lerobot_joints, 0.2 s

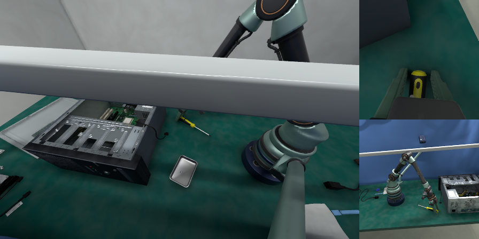R joints -18 35 119 7 3, 420 133 765, 32 10 -94, 25 -97 -2, 38. Camera 44 413 1256, 54 -40 -74, -60 -80 0
{"j1.pos": -17.6, "j2.pos": 34.7, "j3.pos": 118.7, "j4.pos": 7.3, "j5.pos": 3.2, "grip.pos": 48}

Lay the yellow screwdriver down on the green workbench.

{"j1.pos": -17.8, "j2.pos": 32.1, "j3.pos": 120.0, "j4.pos": 8.6, "j5.pos": 3.3, "grip.pos": 55}
